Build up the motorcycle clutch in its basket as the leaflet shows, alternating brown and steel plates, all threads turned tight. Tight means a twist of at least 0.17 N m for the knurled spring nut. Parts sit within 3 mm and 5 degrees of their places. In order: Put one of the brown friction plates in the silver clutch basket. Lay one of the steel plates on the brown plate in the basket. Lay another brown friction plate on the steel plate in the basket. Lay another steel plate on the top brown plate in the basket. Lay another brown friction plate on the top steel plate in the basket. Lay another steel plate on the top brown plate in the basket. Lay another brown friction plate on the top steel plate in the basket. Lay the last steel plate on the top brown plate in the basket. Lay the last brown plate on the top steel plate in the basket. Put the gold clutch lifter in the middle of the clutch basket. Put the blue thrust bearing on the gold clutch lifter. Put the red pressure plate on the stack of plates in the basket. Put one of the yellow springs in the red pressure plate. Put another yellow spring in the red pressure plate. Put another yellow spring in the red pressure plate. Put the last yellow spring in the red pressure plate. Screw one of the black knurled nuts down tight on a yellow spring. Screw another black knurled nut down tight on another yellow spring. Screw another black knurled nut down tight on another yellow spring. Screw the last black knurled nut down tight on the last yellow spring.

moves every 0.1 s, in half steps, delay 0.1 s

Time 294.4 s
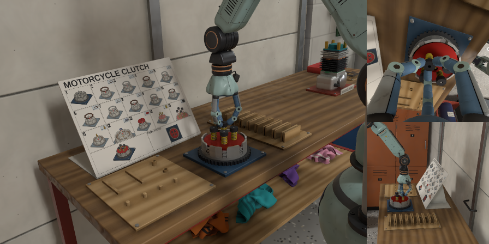C521 R525597494500600500546500411017t500486647i516509646m485508646e563470447

hold
R501502497500548500500
R501502497500596500500
R501502497500614500500
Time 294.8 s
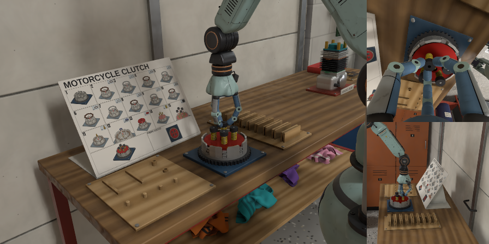C521 R525597494500600500538500407017t500485647i516509646m485508646e563470447

R501502497500616500500
R500502496500616500500
R500502496500614500500
R500502496500616500500
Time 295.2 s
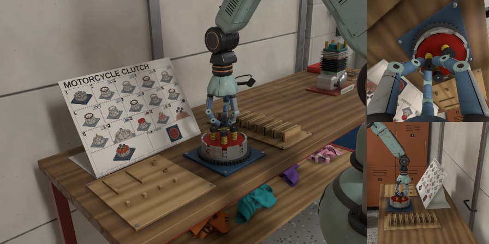C521 R526597494500600500465500406017t500485647i517508646m486508646e563470447

R498502496500616500500
R498502496501616502500
R497502497501614502500
R497502497498614501500i486496494m513495494
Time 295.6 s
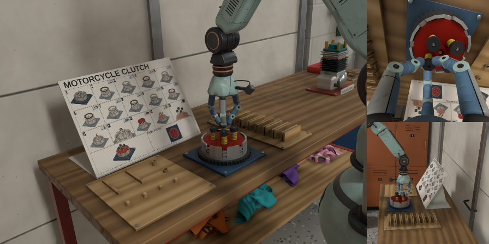C521 R526597494500600501403500475017t500484647i516508646m485508646e563470447

R497502497498616501500
R496502500501616502500
R496502500501616502500
R496502500500616500500
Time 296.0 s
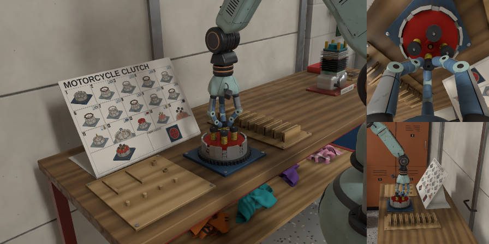C521 R526597494500600500417500556017t500484647i516508646m485508646e563470447

R496502502500614500500
R496502502501616502500
R497502503501614502500
R497502503501616502500
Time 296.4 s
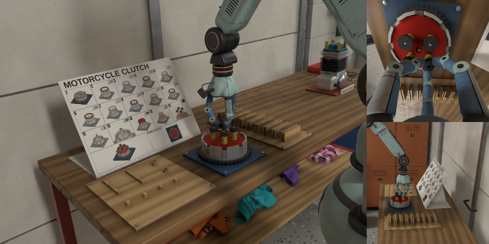C521 R526597493500600500487500599017t500485647i516508646m485508646e563470447

R499502503501616502500
R499502503500614500500
R500502504500616500500
R502502504500616500500
